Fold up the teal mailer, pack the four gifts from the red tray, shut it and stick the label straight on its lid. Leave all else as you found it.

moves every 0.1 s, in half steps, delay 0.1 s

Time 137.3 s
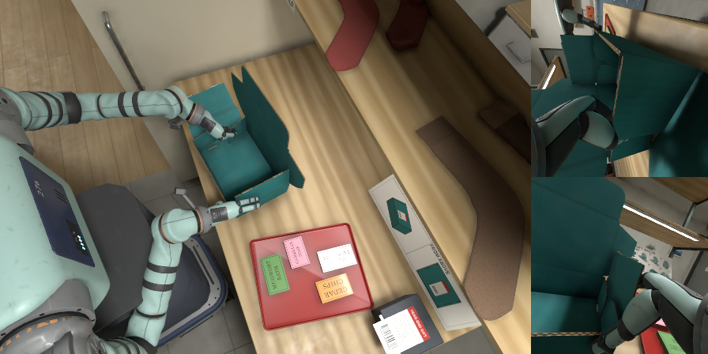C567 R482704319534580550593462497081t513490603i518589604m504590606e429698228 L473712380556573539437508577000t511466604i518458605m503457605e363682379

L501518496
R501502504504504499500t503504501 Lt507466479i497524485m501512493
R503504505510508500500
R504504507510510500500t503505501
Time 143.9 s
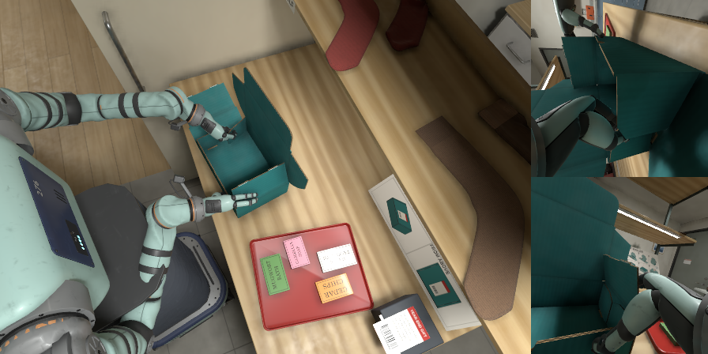C567 R481704325546574550589459479081t513491602i517592603m504590606e426698237 L473713379556573539437508577000t510466603i518458605m505457605e363682379

R504502520491482514500e539500502
R506504519487478515500t503502500i504499500m500499500
R506506519485476518500i504498500
R506508519484476520500i504498500m501497500
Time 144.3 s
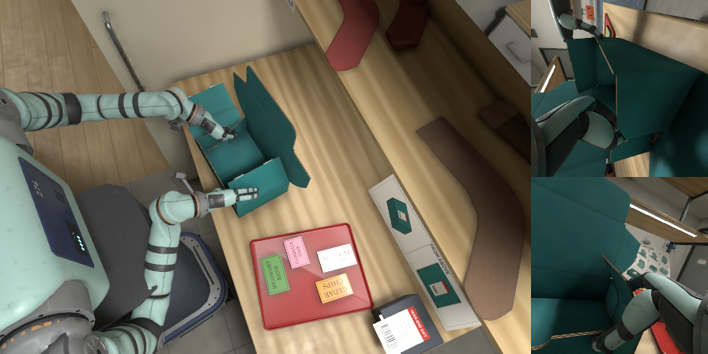C567 R481704328534580549594467491081t514492603i517594602m503592605e432698238 L473713379556573539437507577000t509466603i518458605m505457605e363682379

R508510519484480520500i503497500m502495501
R506512517482482520500t501501500e522496524
R505510513487488517500i501500499m502491502e522496518
R505510511494494511500i500501499m502489503 L502516498
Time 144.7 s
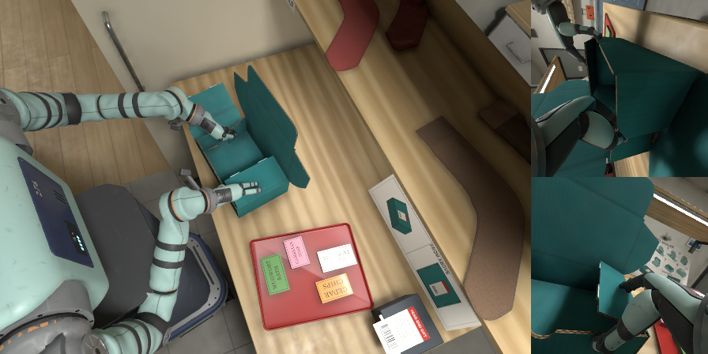C567 R481705330517589542597478507081t514492602i520589604m502597603e436697242 L473713380556573539437508577000t509466603i518458605m505457605e363682379

Ri499502498m502487504
R501512506499496506500i499503498m502486504
Ri499504497m501484504
Ri499505497m501483504
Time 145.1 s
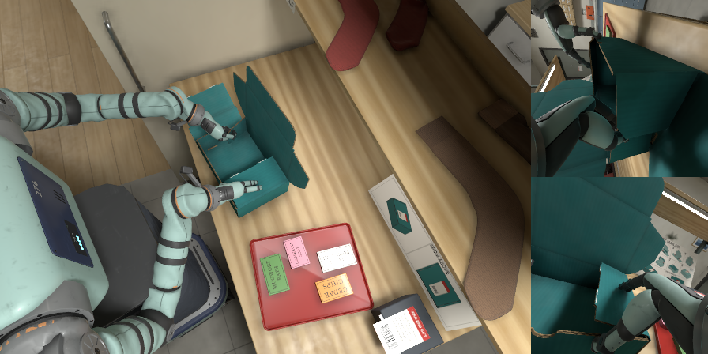C567 R481705330515590541598480509081t513492602i519588605m504596603e437697243 L473713379556573539437508577000t509466603i518458605m505457605e364683379

Ri499502499m500482504
Ri499501500m499482504
Rm499481504
Rm498480504
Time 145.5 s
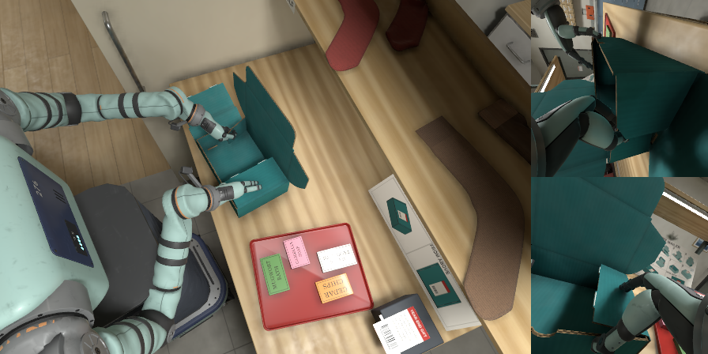C567 R481705331515590541598480509081t513492602i518588605m505595604e437697243 L473713379556573539437508577000t509466603i518458605m505457605e363683379

Rm498479503
Rm498479503
Rm498478503
Rm498477502
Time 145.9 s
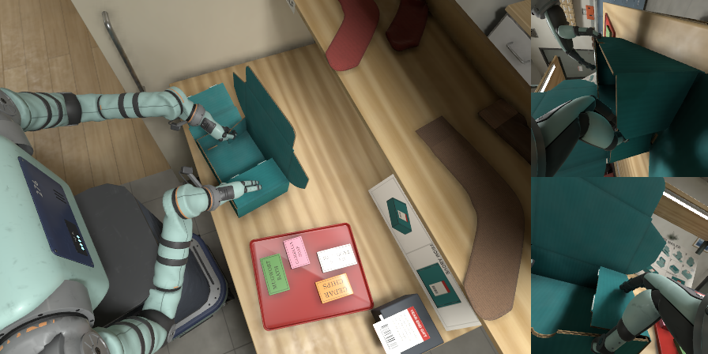C567 R481705331514590541598480510081t513492602i518590604m505594605e437697243 L473713379556573539437508577000t509466603i518458605m505457605e363683379

hold
Rm498476502
Rm498476502
Rt502502500
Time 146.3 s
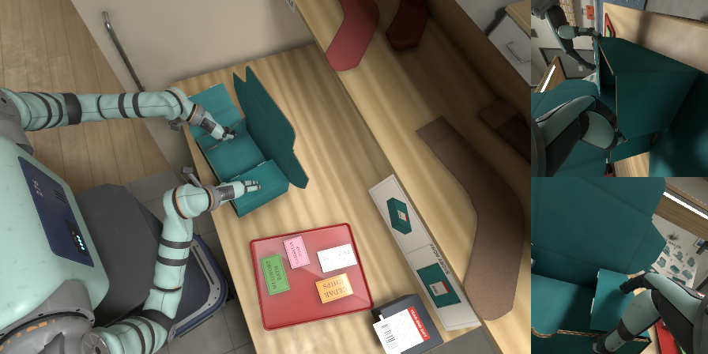C567 R481705331514590541597480510081t513492602i518590604m504590605e438697243 L473713379556573539437508577000t509466603i518458605m505457605e363683379

Rm498485500
R502508502m498492500
Rm498497500
Rm498500500
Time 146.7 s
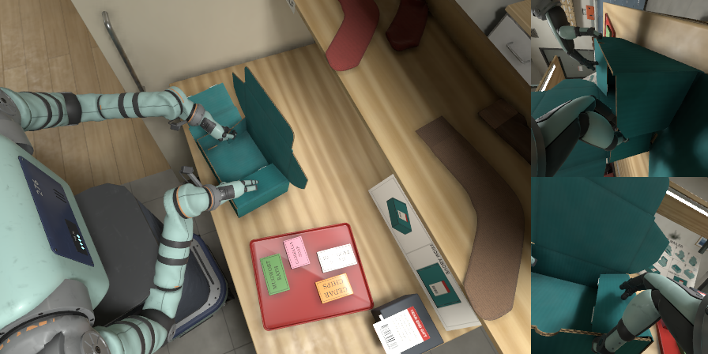C567 R481706331513590541598481511078t513492602i518590604m504576606e438697243 L473713380556573539437508577000t509466603i518458605m505457605e363683379

Rm498503500
Rm498506500
Rm498508500
Rt503502501m498510500
Rm498512500
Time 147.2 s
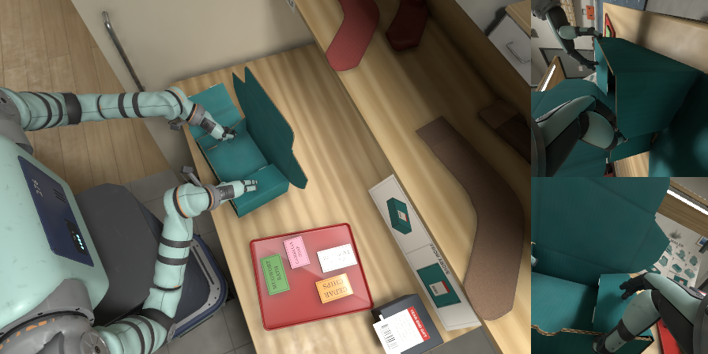C567 R481706331512591541598482511079t513492602i518590604m503578606e437697243 L473713380556573539437508577000t509466603i518458605m505457605e363683379

Rm498512499
Rt503501500m498511498
hold
Rm498506499
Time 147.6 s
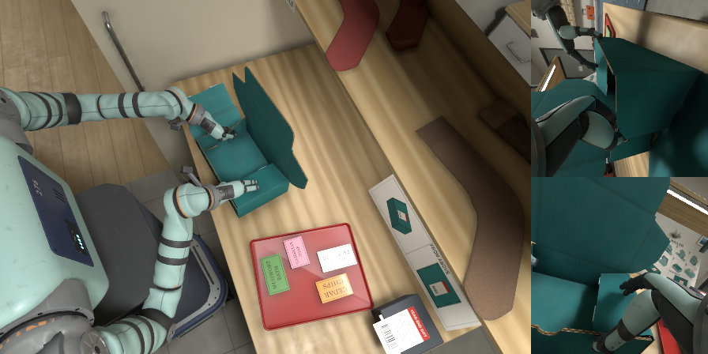C567 R481706331512591541598482511081t514493602i518590604m503589606e437697243 L473713380556573539437508577000t509466603i518458605m505457605e363683379

R505504497496496501500
R505504493489486496500e536498486
R506504490484476493500m499501500e560496476
R506504490480472494500e567492477
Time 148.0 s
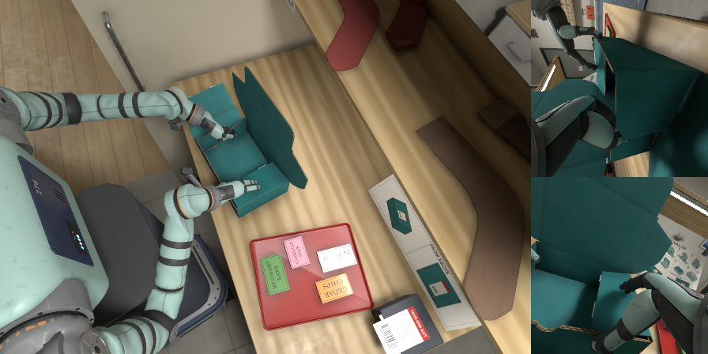C567 R481706331512592538597481516081t516492602i518590604m503593605e441697241 L473713380556573539437508577000t509466603i518458605m505457605e363683379

R506502489480472494500m500499500e563488480
R506502489480472494500t499502500m500497500e551488481
R504502489480470494500t498501500e540488485
R500502490480470494500t498500501m500496501e530490487
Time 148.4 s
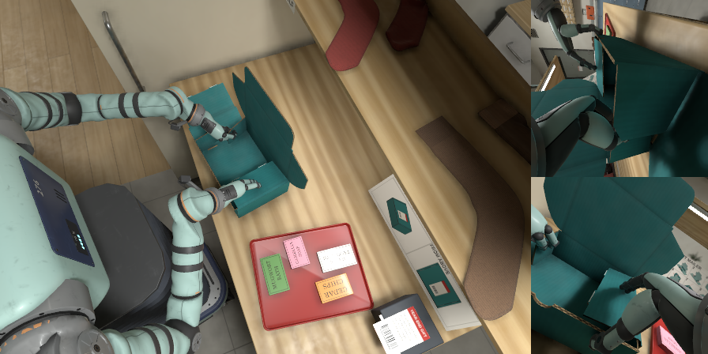C567 R481706328511596527590479539081t517493602i518590604m503594604e454695237 L473713379556573539437508577000t509466603i518458605m505457605e363683379

R500500490480472492500t497497501m500495501e521494491
R500500490480472492500t498497501
R502502489482470494500t498497500m501494501
R506502490489468494500
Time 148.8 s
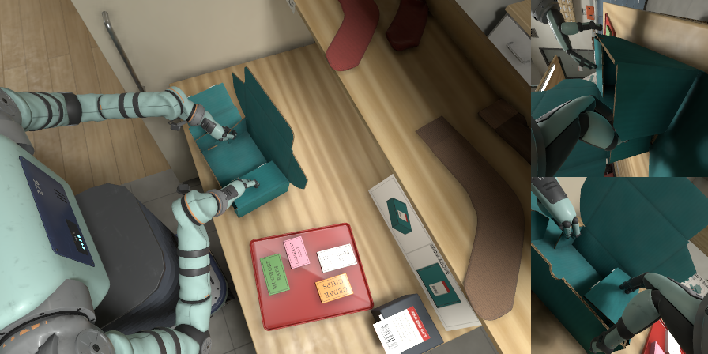C567 R481707326512598515577481561081t514491603i518590604m502592604e459693235 L473713379556573539437508577000t509466603i518458605m505457605e363683379

R508504490495468497500m501494502
R508504488497466497500
R508504488499464496500m501495502
R510506490500466498500
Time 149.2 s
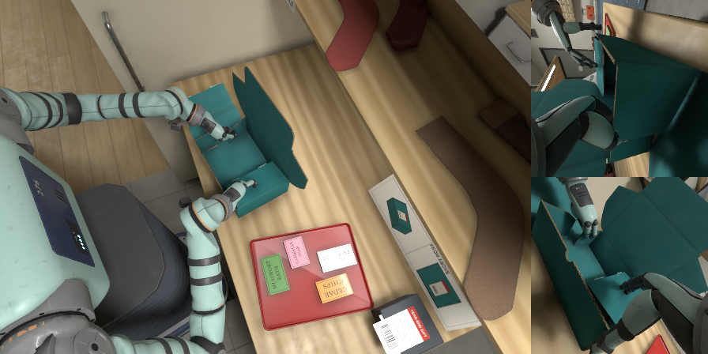C567 R482707323514598512559481579081t513489603i518590604m503591605e469688228 L473713379556573539437508577000t509466603i518458605m505457605e363683379

R508506490498466498500t500501501i500499501m501494501
R508506492497464497500e551456470
R509506494499464496500t500503501i500497501m501491501
R510504498499466496500t500502501
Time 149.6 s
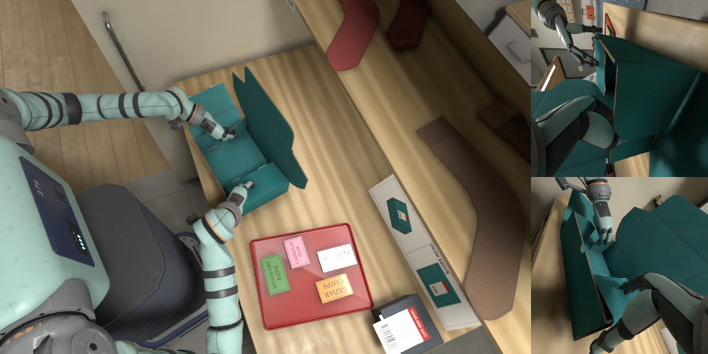C567 R484708321514598516535480591081t513490603i518588605m503590605e479680221 L473713379556573539437508577000t509466603i518458605m505457605e363683379

R510504498499466494500t500503501i500498500m501494500
R510506498499466494500t500506502m501500500
R510506500501466494500t500514502i500495501m500498500
R508506500501466494500t500525502i500488502m500495501
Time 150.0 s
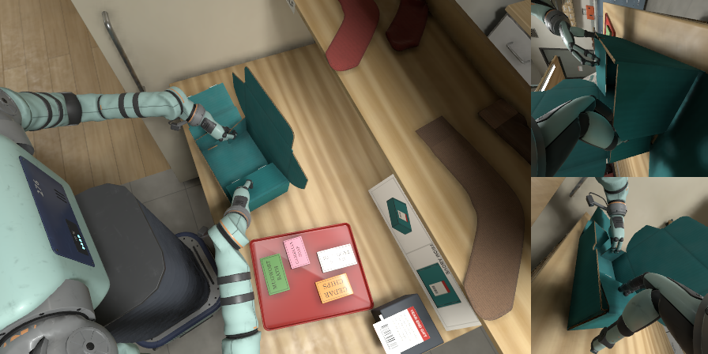C567 R486708321515597520509479597079t513493604i517584606m503586605e488672217 L473713379556573539437508577000t509466603i518458605m505457605e363683379

R509506502501468494500t500525501i500486503m500493501
R510506506501470494500t502533495i500478501m500489500
R510506508503472493500t501517498i500487501m500494500
R508508508505474493500t499485498i501498497m500494499
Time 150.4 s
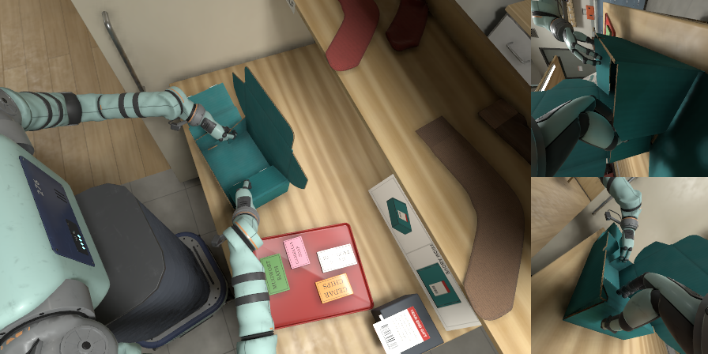C567 R488709322516596525484478596044t513521606i517575608m504579606e495663217 L473713379556573539437508577000t509466603i518458605m505457605e363683379

R508508510505474495500t499481498i501503496m500496499 L500514498
R509508512503472495500t499478497i501504495m500498499 L500510500499500504500
R509506512503472493500t500493499i501499496m500497500 L500506500499498504500
R506506511505472493500t500501500 L500502500499496504500
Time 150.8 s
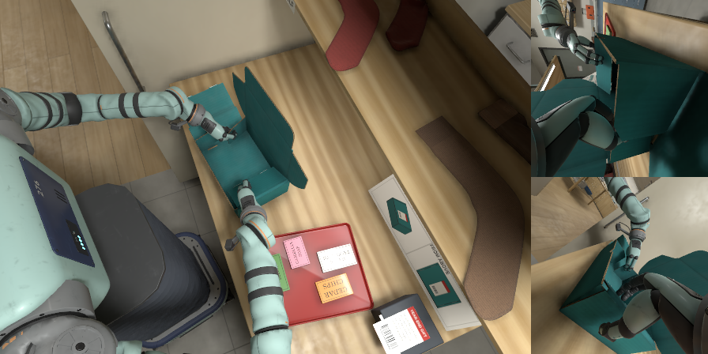C567 R489711324514594531464475590054t513506604i518573604m504573605e501654221 L473713379555574539436507577000t509466603i518458605m505457605e363683379

R508506507503478495500t500505501i500498501m500500501 L500498500501496504500
R507508505501490494500t500505501i500499503m500501500 L500496500501496504500
R503512503499498494500t500504500i499499503 L500494500
R498514500499502496500t500504500 L500494498
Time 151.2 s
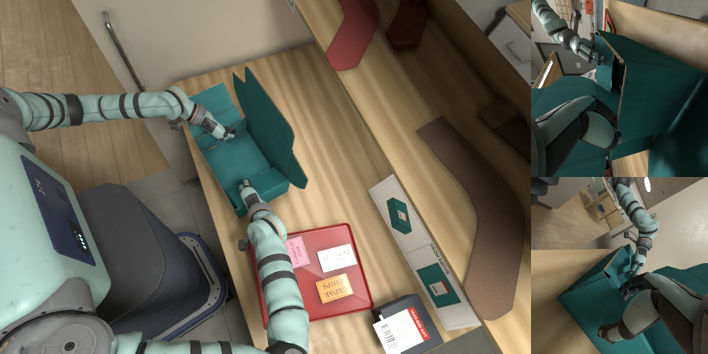C567 R491712326514592536450475583053t513507605i518573604m504573606e506643228 L473712380552575541434506575000t510466604i518458605m505457605e364683378

R498512500499502494500t500504500 L499496496500500502500
R500512498t500504500i500499500
R502510498499502496500t500499500
R500510500499502496500t500506499i500494500m500497500
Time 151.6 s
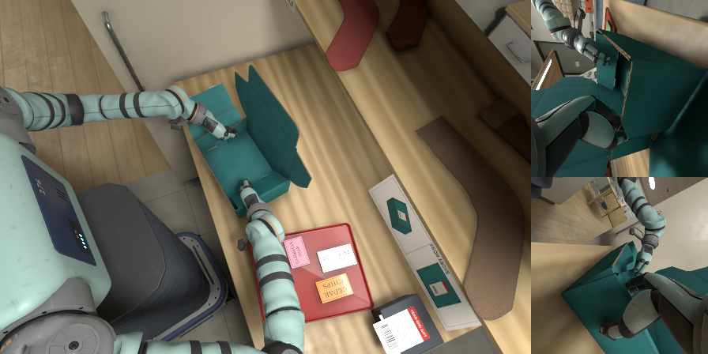C567 R492715326517592535450477583050t513511605i517573605m504573605e504647228 L473712380552575541433505574000t510466604i518458605m505457605e364683378

R502510500497500495500
R505510495494500493500
R507508494492498490500t501507500i500494500m500497500
R507506494492498490500t501507500i500493500m500496500
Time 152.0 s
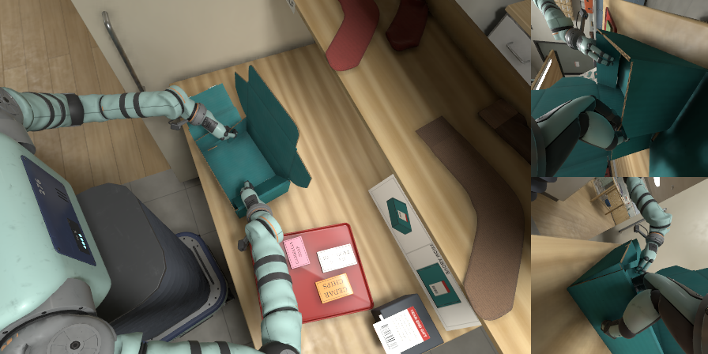C567 R492718326521592533449481584043t513515604i517570605m504571605e503650227 L473712380552575541433505574000t510466604i518458605m505457605e364683378

R508506492492500490500t500506500
R508506492492498490500t500507499i500492499m500496499
R507504494494498493500t500508498i500492499m500495499
R503502495500498498500t500508498i500491499m500495499
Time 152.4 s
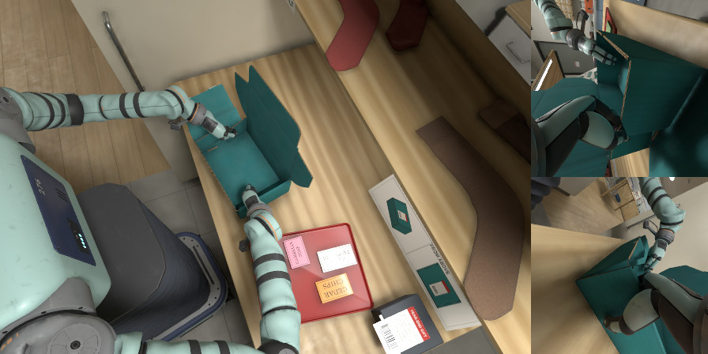C567 R494719325527592527447491584032t513521604i518566605m504567605e503650228 L473712380552575541433505574000t510466604i518458605m505457605e364683378

R501498496504498501500t500508498i500492499m500495499
R500496498507496503500t501509498i500492499m500496500
R500496498507496505500t501509498i500492499m500496500
R498496498505498505500t501511498i500491499m500496500 Lt506466479i497523486
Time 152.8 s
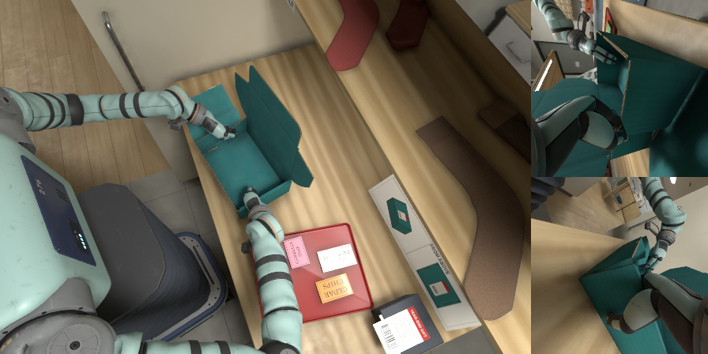C567 R495720324527592530445489583022t513526603i518560605m504561604e504649228 L473712380552575541433505574000t510466604i518458605m505457605e364683378

R498496500505498503500t501512496i499491498m500496499 L498500500
R498494500507496503500t501513496i499490498m500496499
R498494498507496503500t501514495i499490497
Rt501516494i500488497m500495499
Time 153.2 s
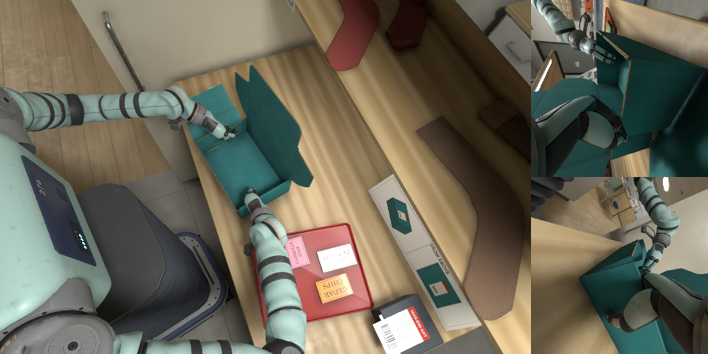C567 R495719324523591534444484581018t514527603i518558605m504558604e505646229 L473712380552575541433505574000t510466603i518458605m505457605e364683378

Rt501518494i500488497
Rt501518493i500487496m500495499
Rt502520493i499486496m500494499
Rt502521491i499485495m500494498
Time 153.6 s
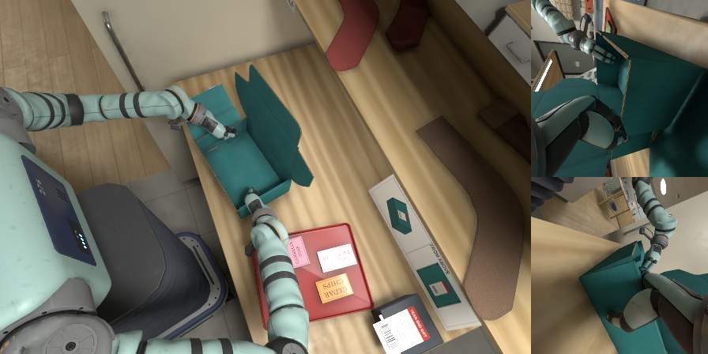C567 R495719324523591536443482580016t514528603i518557605m504557604e506644229 L473712380552575541433505574000t510466603i518458605m505457605e364683378

Rt502522491i499485495m500493498
Rt502523490
Rt502524489i500485495m500494498
Rt502526489i500485495m500494498
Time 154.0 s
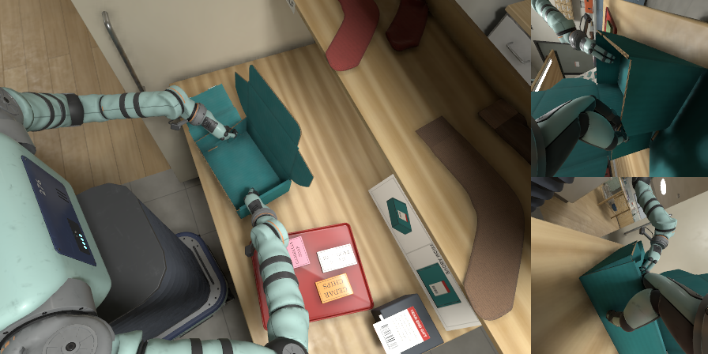C567 R495719324523591536443482580013t514529603i517554604m503554604e506644229 L473712380552575541433505574000t510466603i518458605m505457605e364683378

Rt502526488i499484495m500493498
Rt502527487i499484494
Rt502527486i499483493m501492497
Rt503528485i499483493m501492497
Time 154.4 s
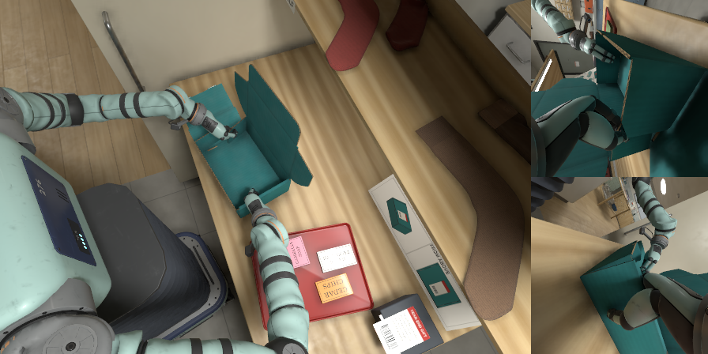C567 R495719324522591536443483580009t514531603i518552604m503553604e506644229 L473712380551575541433505574000t510466603i518458605m505457605e364683378

Rt503529485i498483493m500492497
Rt503530484i498484493
R496496501t503531483i500484493m500493498
Rt503528485i502485494 Lt506468482i497522488m499512493
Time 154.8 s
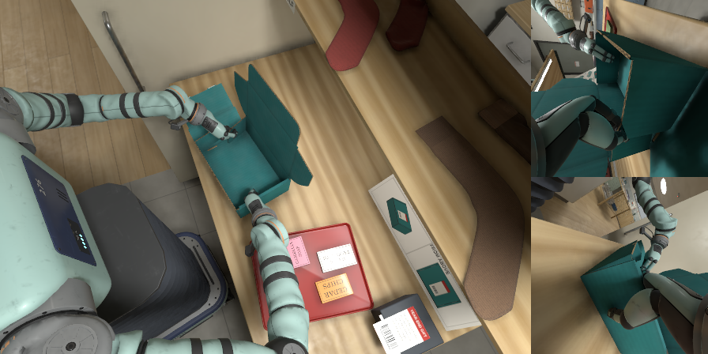C567 R495719324523591535443483581004t513532603i515548603m503550603e506644229 L473712380551575541433505574000t510466603i518458605m505457605e364683378

R495496495502500500500t502523489i502489496m501496498 L501500494t505474487i498517491m499510494
R494496489502502500500t501519492i499492497m500497499 L501498487500502500500t504478490i498515493m499508495
R494496481t500515494i498493497m500498499 L502498483500504500500t503482492i498513494m500507496
R495496477502504500500t499511496i499496498m500499499 L504498479500506500500t503483493i499511495
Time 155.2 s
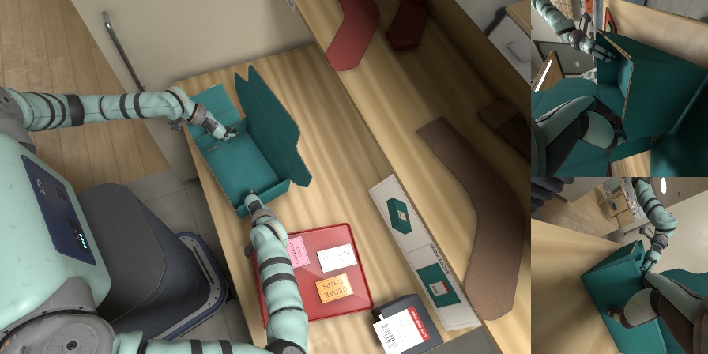C567 R495719323523591535444483581004t514533603i519549604m504550604e505645227 L473712379552575541433506574000t509467604i518457605m503457605e365683378

R495498479 L504500481t502485495i497510496m501506497
R497498484500502500500t499510496 L505500485t502485495i495508496
R496504493493504497500t499509497i499497499m500499500 L502498491500502502500t502486496i496508497m501505498
R498510498488506492500t499507498i500498500 Lt503487496i499508497
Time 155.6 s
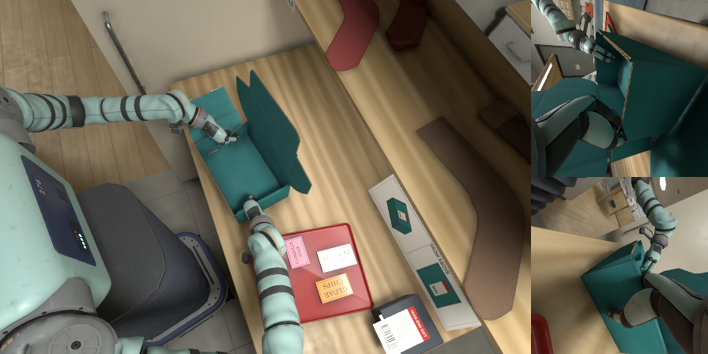C567 R495719319524591534446483582005t514533603i518550604m504551604e503648222 L474712375553575539435506576000t509468604i518457605m503457605e366684377

R498516502485506489500t499505498m500499500
R500520502483506487500t500506498 Lt503488496m501505497
R501526504481508488500t501506498i499494498 L500500498i499508497
R505528503481508488500 Lt502491497i499506498m500504498
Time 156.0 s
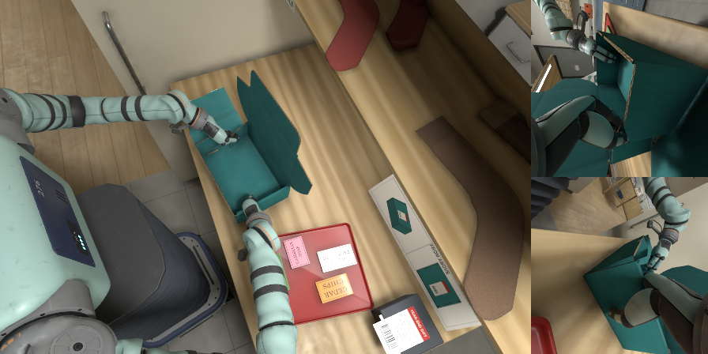C567 R495720319530592524449494586006t512533603i518551605m504552605e501653223 L474712375552576539436505576000t509468604i518457606m503457605e366684377

Lt500497499i500502499m500501499
Lt500501500i501500500m499500500
R505518497 Lt500501500i500498500m500499500
Lt500501500i500497500m500497500
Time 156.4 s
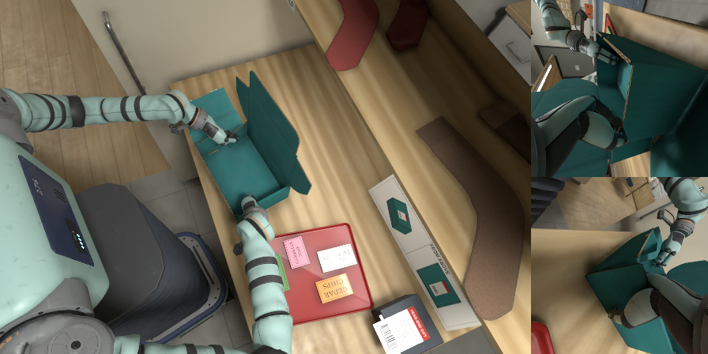C567 R495722319535593514452504588006t512532604i517550604m504551604e501655226 L474712375552576539436505576000t508470605i518457606m503457605e366684377

Lt501501500i500494501m500497500
Lt501504499i500490499m500493500
Lt503510499i500482498m500489500
Lt503510499i500485499m500489500
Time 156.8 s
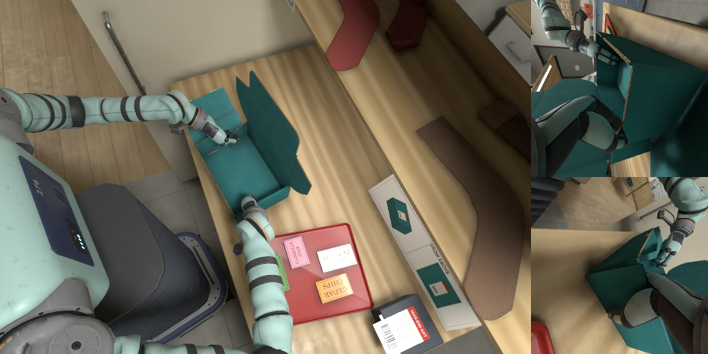C567 R495722319535593514452504588006t512532604i517550604m504551604e501655226 L474712375552576539436505576005t509472605i518454606m503453605e366684377

Lt503507500i500492500
hold
hold
Lt501499500
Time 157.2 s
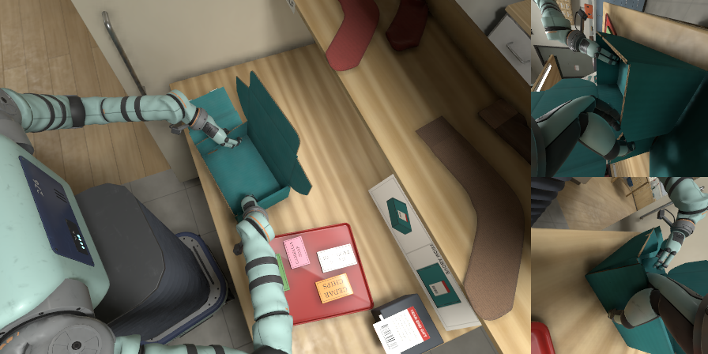C567 R495722319535593514452504588006t512532604i517550604m504551604e501655226 L474712375552576539436505576026t512481604i518441605m503443605e366684377

hold
hold
hold
L500494500t500504500i500496500m500496500
L490472494t500510500i500491500m500490500
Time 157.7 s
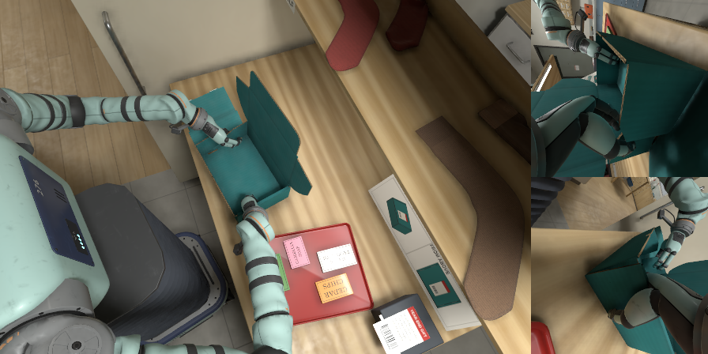C567 R495722319535593514452504588006t512532604i517550604m504551604e501655226 L474712375552576539436505576026t512481604i518442605m503442605e366684377

L483448487t500515500i500486500m500485500
L479440488498498498500t500514500i500486500m500486500
L478446493494498499500t500509500
L477460499485494499500
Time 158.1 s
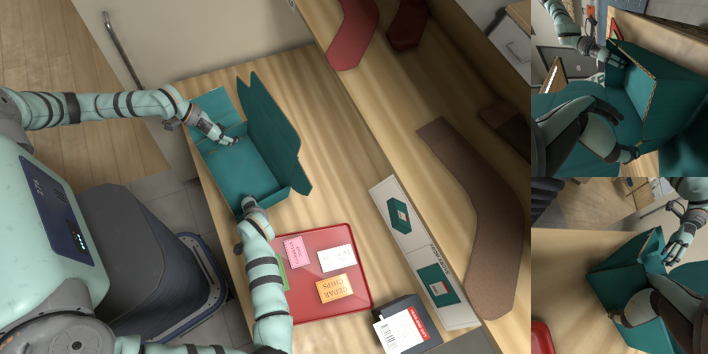C567 R495722319535593514452504588006t512532604i517550604m504551604e501655226 L471703373553576539435506576051t512493604i518429606m503429605e363682379

L477474505480490500500e475498499
L474486510473486500500
L474492512469484499500
L474494514467484499500
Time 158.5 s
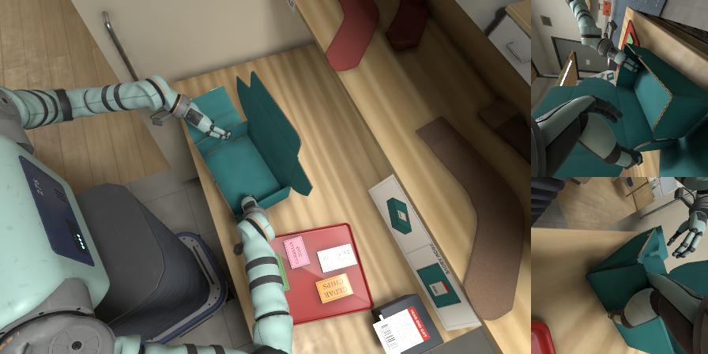C567 R495722319535593514452504588006t512532604i517550604m504551604e501655226 L465697374550581531430517569060t512497604i518425606m503425605e358681380

L475496516467486499500
L473496516469484499500
L473496516469484499500
L474496514469484499500
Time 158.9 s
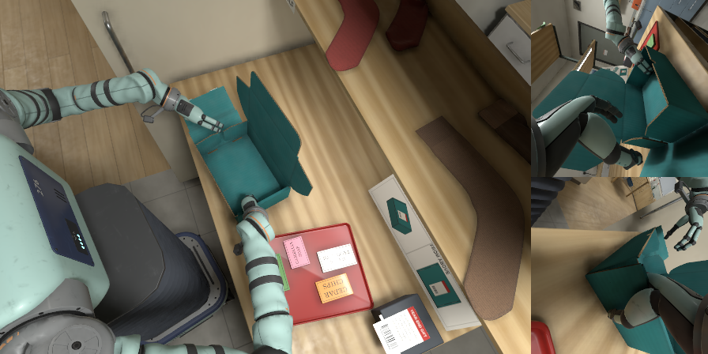C567 R495722319535593514452504588006t512532604i517550604m504551604e501655226 L458696377548586516423533554060t512497604i518425606m503425605e350680379

L474496514467484501500
L472496514467484501500e470500486
L473496516469484501500
L475498516471482500500
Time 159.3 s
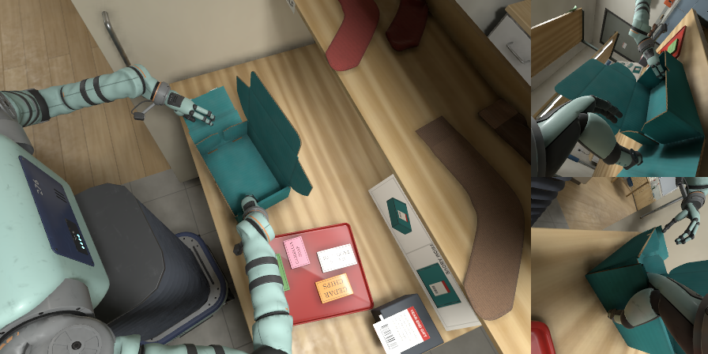C567 R495722319535593514452504588006t512532604i517550604m504551604e501655226 L452696379548588500417545534060t512497604i518425606m503425605e343679377

L477498515474480502500
L479496515475478506500
L479498517477476507500
L480498519479474509500
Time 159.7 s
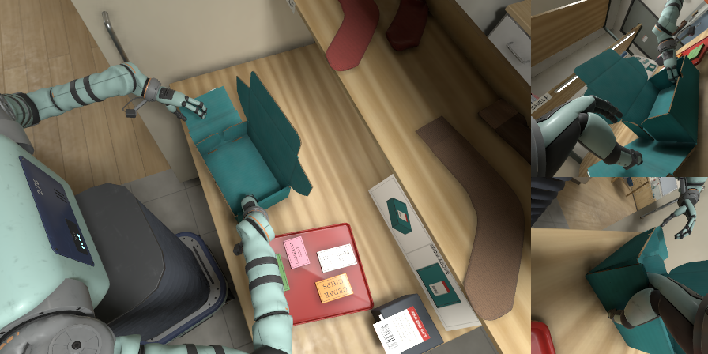C567 R495722319535593514452504588006t512532604i517550604m504551604e501655226 L446695383547588489413548512060t512497604i518425606m503425605e337678374

L482498518480472511500
L482498518480472511500
L482500518482472510500
L482498520482472512500
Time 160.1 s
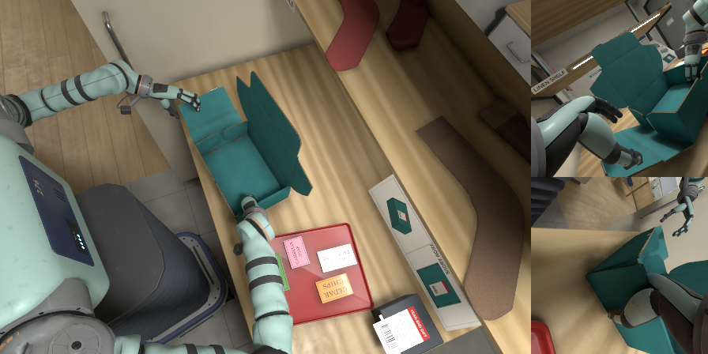C567 R495722319535593514452504588006t512532604i517550604m504551604e501655226 L441695387544588484410542486060t512497604i518425606m503425605e332678372

L482498520480472513500
L482498520480472511500e493504487
L482500518482472510500e495504487
L480504521484476510500e494500493
